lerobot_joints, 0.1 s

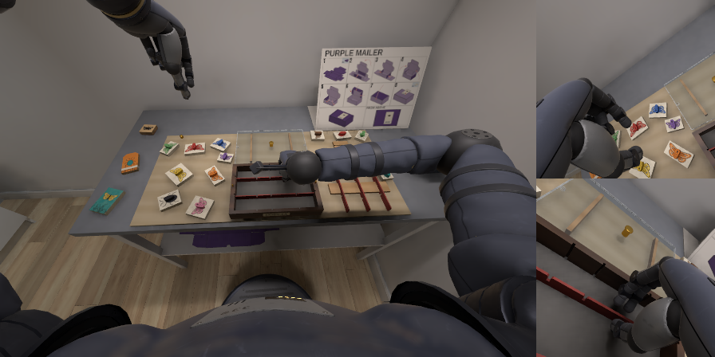R joints 79 36 -97 126 33 -87 97, 477 -82 43, 8 2 -100, 100 -4 8, 14, tips 15 33 124, 24 63 125, 7 62 124, -10 42 57, -22 41 53. L joints 117 41 -80 113 85 -96 71, 481 129 348, 0 0 -100, -100 0 0, 14, tips 15 -26 124, 15 -66 126, 6 -44 74, -10 -40 66, -21 -39 60. Torso joints 623. Base. Camera 123 -5 524, 58 -4 -81, -6 -100 0
{"right_j1.pos": 78.6, "right_j2.pos": 36.2, "right_j3.pos": -97.1, "right_j4.pos": 125.7, "right_j5.pos": 32.9, "right_j6.pos": -86.9, "right_j7.pos": 96.9, "right_grip.pos": 15, "right_thumb_x.pos": 15.1, "right_thumb_y.pos": 32.9, "right_thumb_z.pos": 124.0, "right_index_x.pos": 24.2, "right_index_y.pos": 62.5, "right_index_z.pos": 125.5, "right_middle_x.pos": 7.2, "right_middle_y.pos": 61.7, "right_middle_z.pos": 124.5, "right_ring_x.pos": -10.0, "right_ring_y.pos": 42.2, "right_ring_z.pos": 57.5, "right_little_x.pos": -22.2, "right_little_y.pos": 41.1, "right_little_z.pos": 53.0, "left_j1.pos": 117.0, "left_j2.pos": 41.4, "left_j3.pos": -79.5, "left_j4.pos": 113.3, "left_j5.pos": 84.6, "left_j6.pos": -96.4, "left_j7.pos": 70.9, "left_grip.pos": 14, "left_thumb_x.pos": 14.8, "left_thumb_y.pos": -26.2, "left_thumb_z.pos": 124.1, "left_index_x.pos": 15.5, "left_index_y.pos": -66.4, "left_index_z.pos": 125.6, "left_middle_x.pos": 6.2, "left_middle_y.pos": -43.8, "left_middle_z.pos": 74.2, "left_ring_x.pos": -9.7, "left_ring_y.pos": -40.2, "left_ring_z.pos": 65.9, "left_little_x.pos": -21.1, "left_little_y.pos": -39.4, "left_little_z.pos": 59.7, "t1.pos": 622.7, "forward.pos": 0.0, "left.pos": 0.0, "turn_left.pos": 0.0}

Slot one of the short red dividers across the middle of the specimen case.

{"right_j1.pos": 81.1, "right_j2.pos": 36.5, "right_j3.pos": -96.7, "right_j4.pos": 127.1, "right_j5.pos": 35.7, "right_j6.pos": -89.0, "right_j7.pos": 98.5, "right_grip.pos": 17, "right_thumb_x.pos": 15.1, "right_thumb_y.pos": 31.2, "right_thumb_z.pos": 123.9, "right_index_x.pos": 23.9, "right_index_y.pos": 63.5, "right_index_z.pos": 124.8, "right_middle_x.pos": 6.3, "right_middle_y.pos": 62.9, "right_middle_z.pos": 124.8, "right_ring_x.pos": -9.9, "right_ring_y.pos": 41.0, "right_ring_z.pos": 63.2, "right_little_x.pos": -21.2, "right_little_y.pos": 39.0, "right_little_z.pos": 58.3, "left_j1.pos": 117.1, "left_j2.pos": 41.4, "left_j3.pos": -79.5, "left_j4.pos": 113.3, "left_j5.pos": 84.7, "left_j6.pos": -96.5, "left_j7.pos": 70.9, "left_grip.pos": 15, "left_thumb_x.pos": 14.8, "left_thumb_y.pos": -26.1, "left_thumb_z.pos": 124.1, "left_index_x.pos": 15.3, "left_index_y.pos": -66.8, "left_index_z.pos": 125.6, "left_middle_x.pos": 6.1, "left_middle_y.pos": -43.7, "left_middle_z.pos": 74.2, "left_ring_x.pos": -9.8, "left_ring_y.pos": -39.7, "left_ring_z.pos": 65.8, "left_little_x.pos": -20.5, "left_little_y.pos": -39.4, "left_little_z.pos": 59.2, "t1.pos": 621.9, "forward.pos": 0.0, "left.pos": 0.0, "turn_left.pos": 0.0}
